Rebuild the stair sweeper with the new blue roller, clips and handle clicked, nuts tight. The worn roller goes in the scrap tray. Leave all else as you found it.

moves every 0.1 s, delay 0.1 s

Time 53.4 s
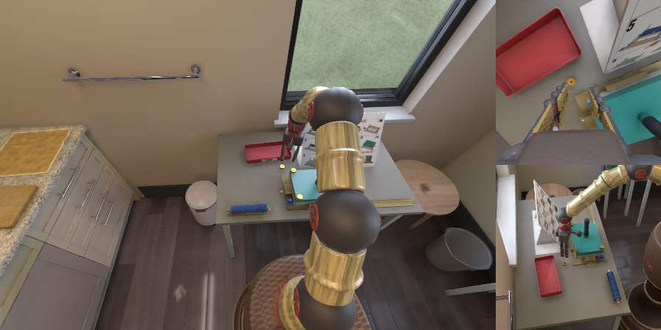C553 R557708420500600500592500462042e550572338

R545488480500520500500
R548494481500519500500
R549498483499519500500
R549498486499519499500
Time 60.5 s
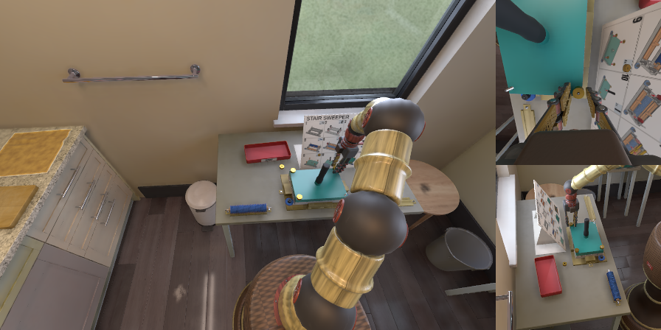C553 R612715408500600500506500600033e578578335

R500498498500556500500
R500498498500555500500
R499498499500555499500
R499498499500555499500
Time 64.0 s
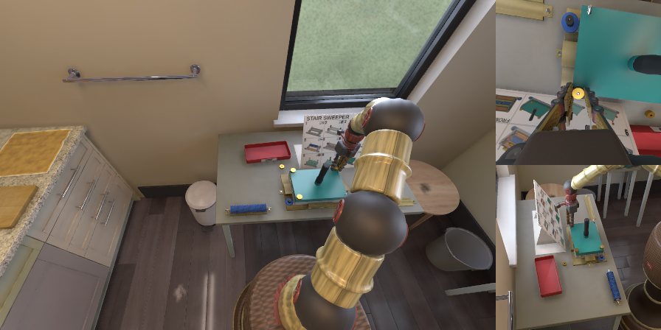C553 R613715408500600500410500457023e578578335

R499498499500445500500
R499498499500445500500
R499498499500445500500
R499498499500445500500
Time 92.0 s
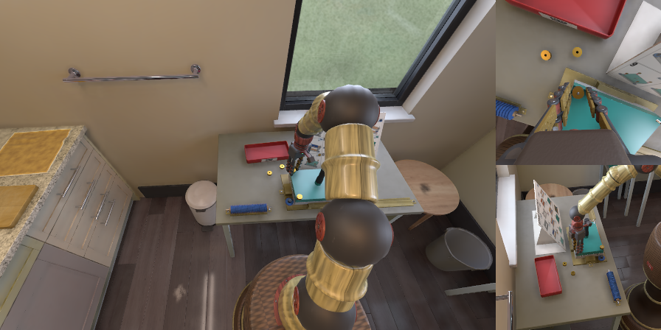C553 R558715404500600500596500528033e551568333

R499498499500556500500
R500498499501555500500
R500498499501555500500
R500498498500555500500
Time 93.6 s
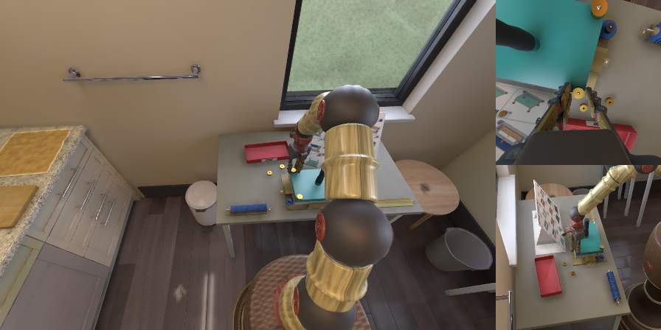C553 R558715404500600500401500483026e551568333

R499498498500502500500
hold
R500498499500499500494
hold
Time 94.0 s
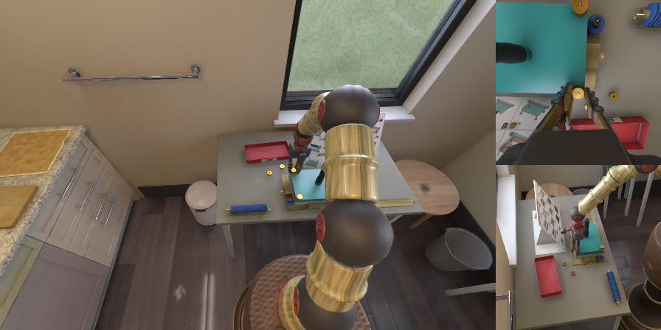C553 R558715404500600500401500487023e551568333

R500498499500500500500
hold
hold
R499498499500477500500
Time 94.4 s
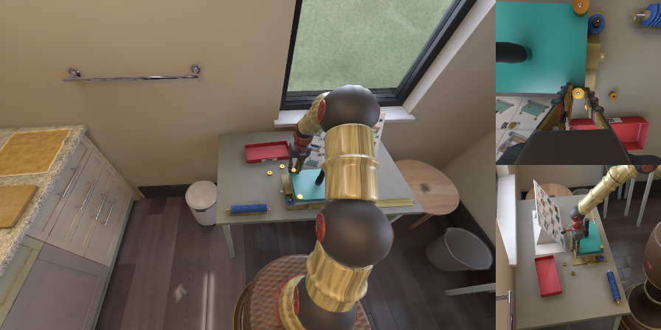C553 R558715404500600500401500487023e551568333

R499498499500454500500
R500498499500445500500
R500498499500445500500
R500498499500445500500
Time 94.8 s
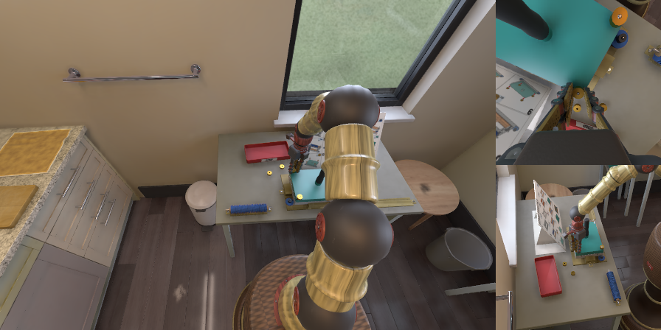C553 R558715405500600500429500430023e551569333

R500498499500445500500
R499498499500444500500
R499498499500444500500
R499498499500445500500
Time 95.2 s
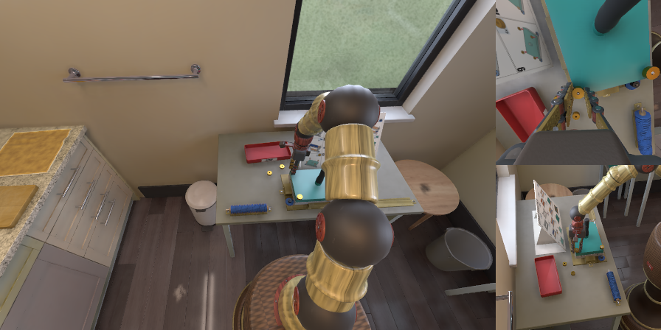C553 R558715404500600500503500400023e551568333

R499498499500445500500
R499498499500444500500
R499498499500444500500
R499498499500445500500
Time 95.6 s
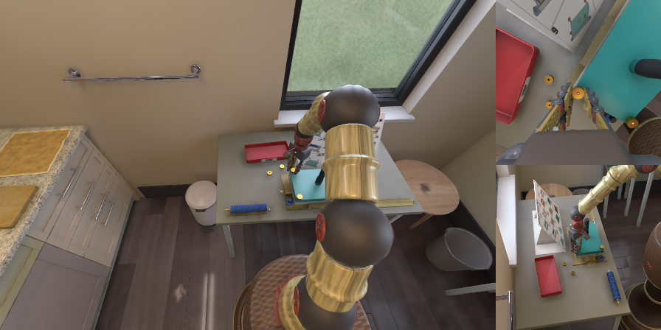C553 R558715404500600500576500435023e551568333

R499498499500445500500
R499498499500445500500
R499498499500444500500
R499498499500444500500
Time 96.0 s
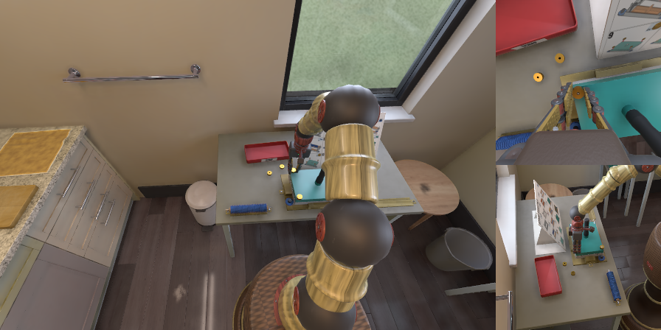C553 R558715404500600500599500512023e551569333

R499498499500445500500
R499498499500445500500
R499498499500444500500
R499498499500444500500
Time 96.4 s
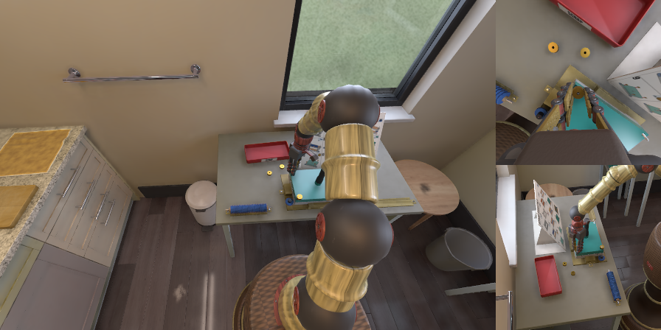C553 R558715405500600500558500581023e551569333

R499498499500445500500
R499498499500445500500
R499498499500445500500
R499498499500444500500
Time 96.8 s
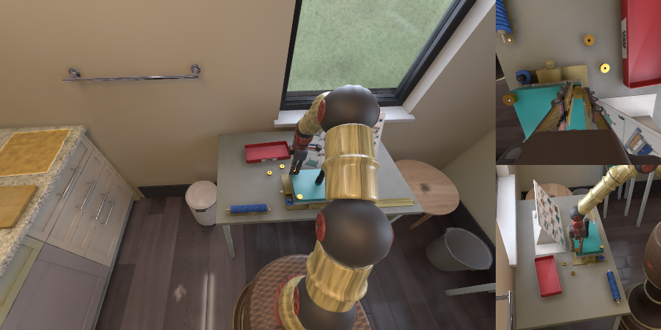C553 R558715405500600500480500598023e551569333

R499498498500444500510
R499498498500445500500
R499498498500449500500
R499498499500467500500
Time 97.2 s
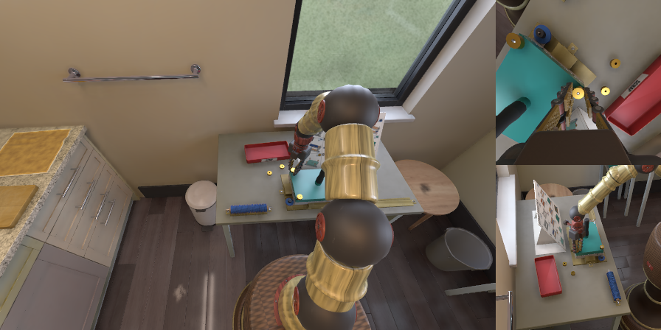C553 R558715404500600500415500552024e551568333

R500498499500492500500
R500498499500521500500
R500498498500544500500
R500498499501554500500
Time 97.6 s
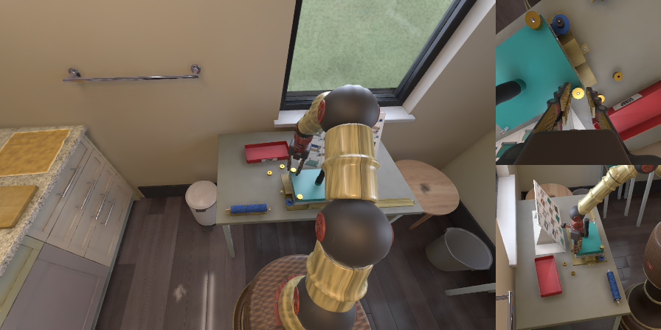C553 R558715405500600499416500555033e551568333

R500498499501555500500
R499498498500555500500
R499499499500556500500
R499499499500556500500
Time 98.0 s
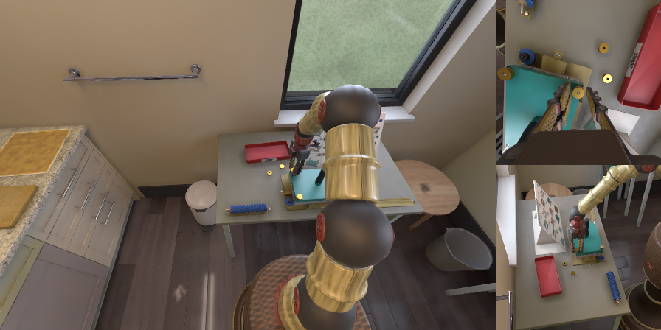C553 R558715404500600500484500599033e551568333

R500498499500555500500
R500498499500555500500
R500498499500555500500
R499498498500555500500
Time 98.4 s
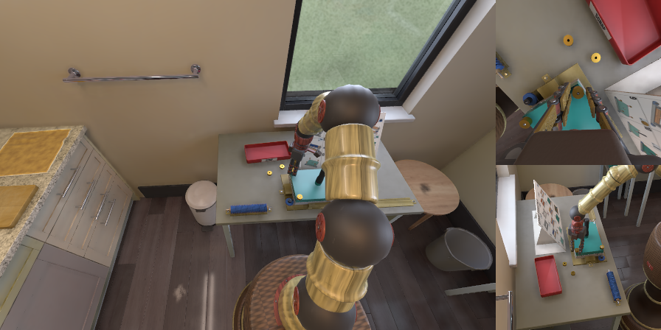C553 R558715405500600500562500579033e551568333

R499498499500556500500
R499498499500556500500
R500499499500555500500
R500498498500555500500
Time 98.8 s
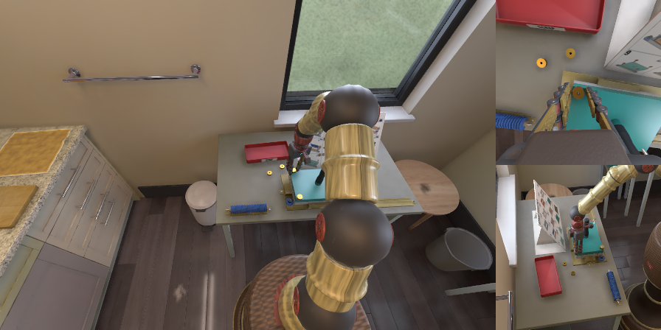C553 R558715405500600500600500507033e551568333

R500498498501555500500
R499498499501555500500
R499499499500555501500
R499498499500556501500
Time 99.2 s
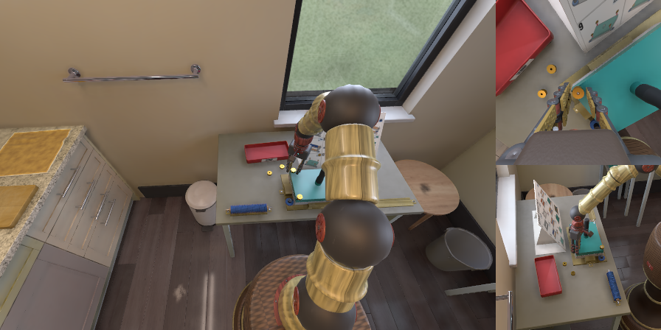C553 R558715405500600500573500432033e551568333

R500498499500556500500
R500498499500555500500
R499498499500555500500
R499498499500555500500
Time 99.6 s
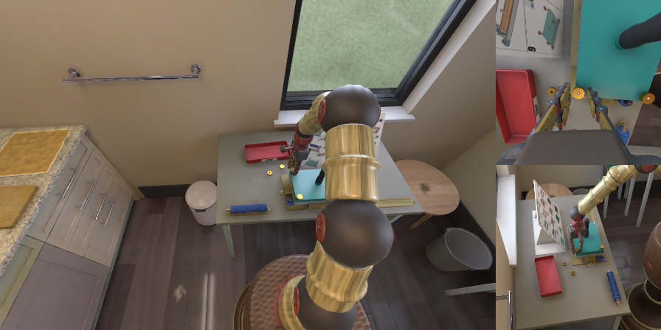C553 R558715405500600500499500400033e551568333

R499498499500555500500
R500499498500555500500
R500499498500556500486
R500498498500556500500
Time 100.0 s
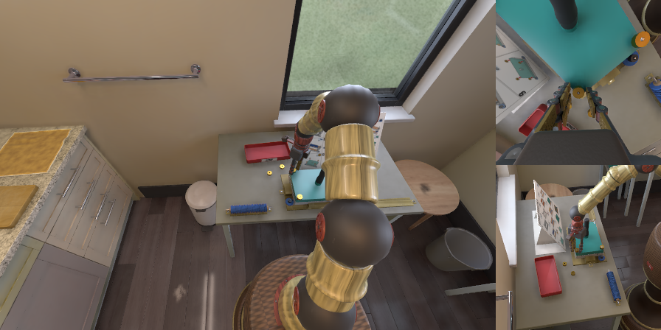C553 R558715404500600500426500433033e551568333

R499498499500551499500
R499498499500532499500
R499498499501512500500
hold
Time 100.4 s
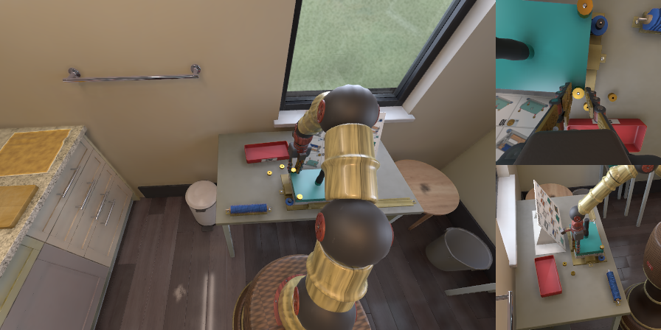C553 R558715404500600500401500487024e551568333

hold
R500498499500499500494
hold
hold
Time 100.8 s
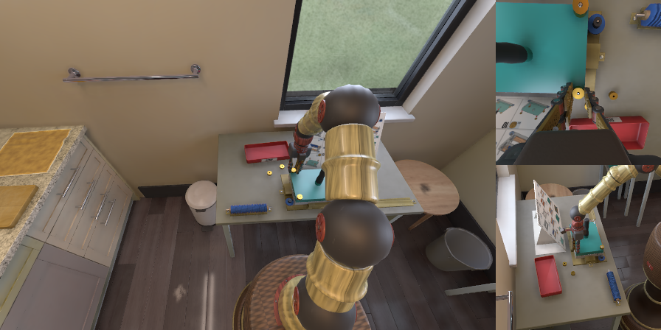C553 R558715404500600500401500487023e551568332

R499498499500477500500
R499498499500454500500
R499498499500446500500
R500498499500445499500
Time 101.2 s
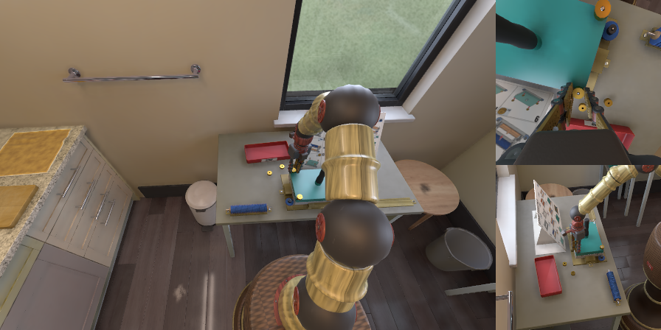C553 R558715404500600500416500446023e551568332

R500498499500444499500
R500498499500445500500
R500498499500445500500
R499498499500444500500
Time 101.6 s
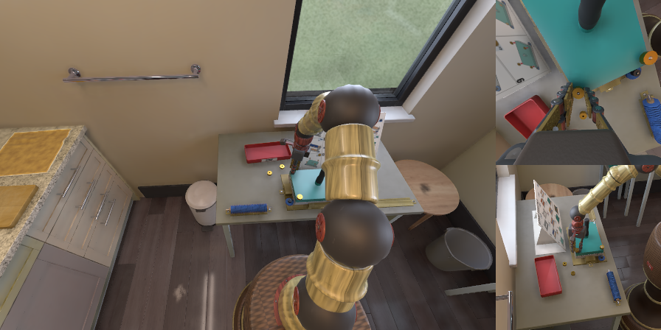C553 R558715405500600500482500402023e551568333

R499498499500444500500
R499498499500445500500
R500498499500445500500
R500498499500445500500
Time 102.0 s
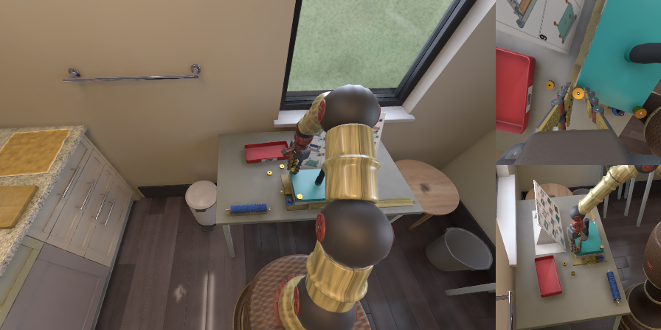C553 R558715405500600500561500421023e551568333

R499498499500444500500
R499498499500444500500
R499498499500445500500
R499498499500445500500
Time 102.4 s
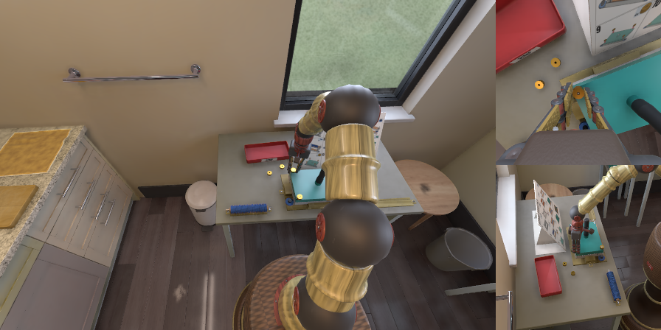C553 R558715405499600500600501491023e551568333

R499498499500444500500
R499498499500444500500
R499498499500445500500
R499498499500445500500
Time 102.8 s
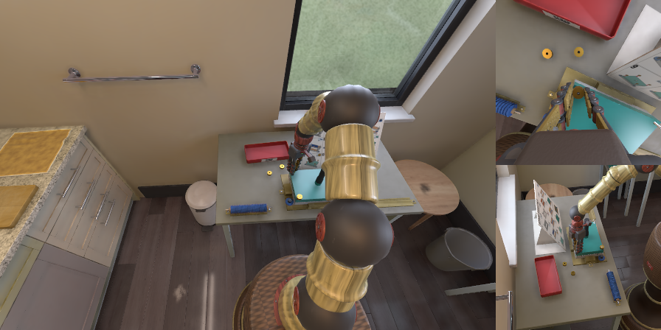C553 R558715405500600499574501568023e551568333

R499498499500445500500
R499498499501445500500
R499498499500444500500
R499498499500444500500
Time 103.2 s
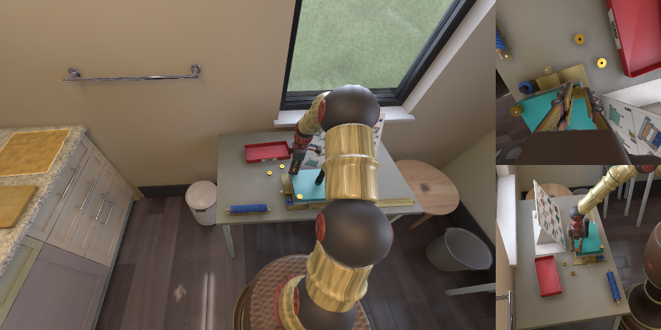C553 R558715405500600499501501600023e551569333

R499498499501445500500
R500498499500445500510
R500498499500444500500
R500498499501448500500
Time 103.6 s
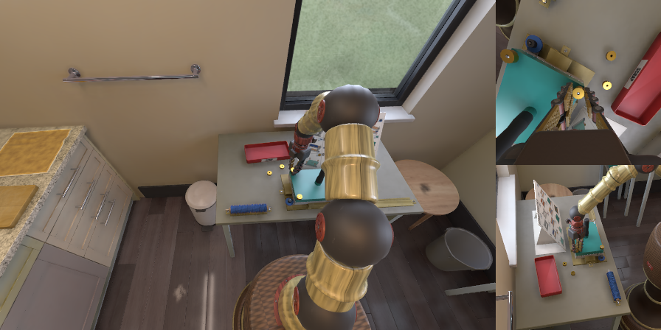C553 R558715405500600499426501568023e551568333

R499498499501468500500
R499498499500492500500
R500498498500521500500
R500499498500544500500
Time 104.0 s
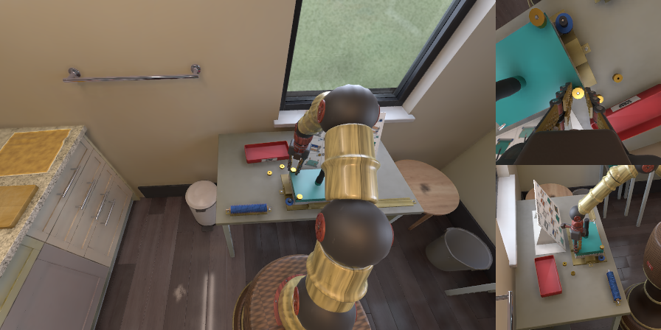C553 R558714405500600500408500540033e551568333

R500498498500554500500
R499498499500555500500
R499498499501555500500
R499499499500556500500
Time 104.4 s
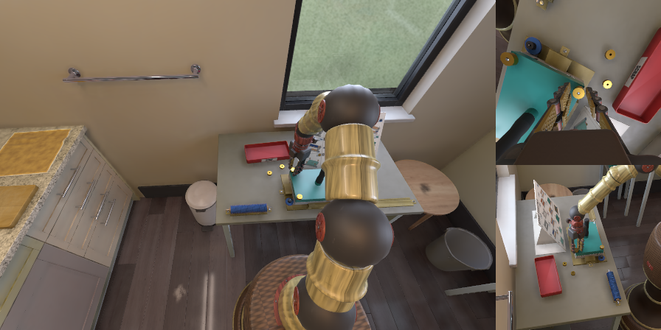C553 R558714405500600499464500593033e551568333

R500498498500556500500
R500498499500555500500
R500498499500555500500
R499499499500555500500
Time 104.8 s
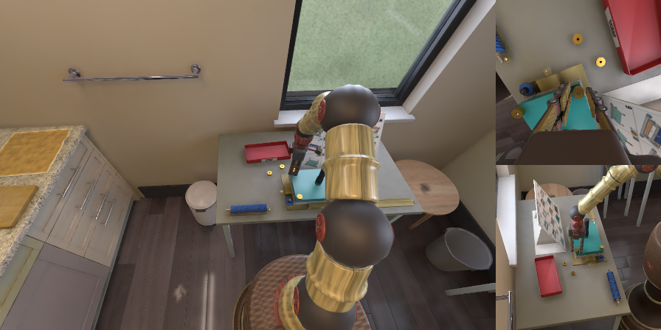C553 R558714405500600500544500590033e551568333

R499498499500555500500
R499498498500555500500
R500498498500556500500
R500499499500556500500
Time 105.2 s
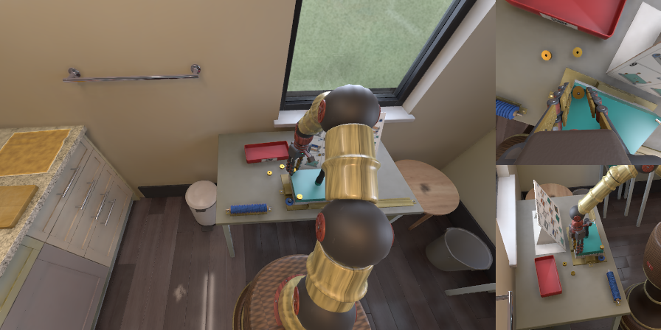C553 R558714404500600500596500528033e551568332

R500498499500555500500
R499498499500555500500
R499498499500555500500
R499498499501555500500
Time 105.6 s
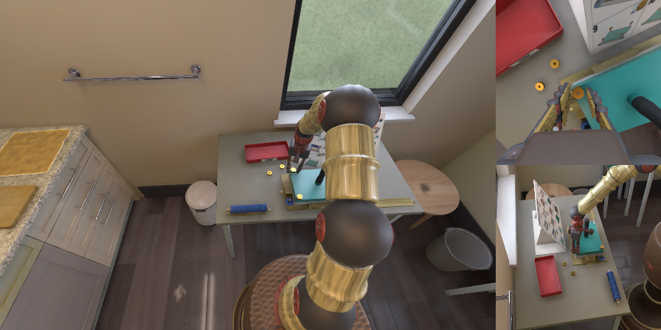C553 R558714405500600500586500448033e551568333

R500498499501556500500
R500498498500556500500
R500499499500555500500
R499499499500555500500
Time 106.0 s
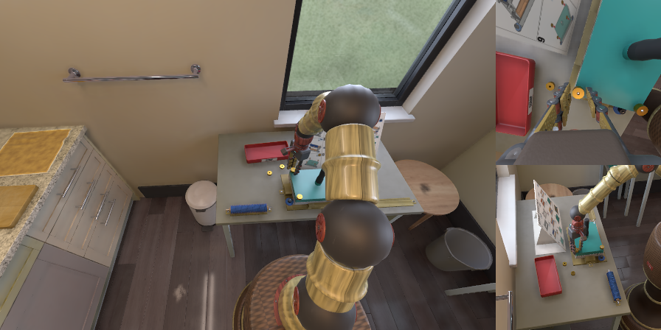C553 R558714405500600500519500402033e551568333

R499498499500555500500
R499498499500555500500
R500498498501555500500
R500498498501556500483
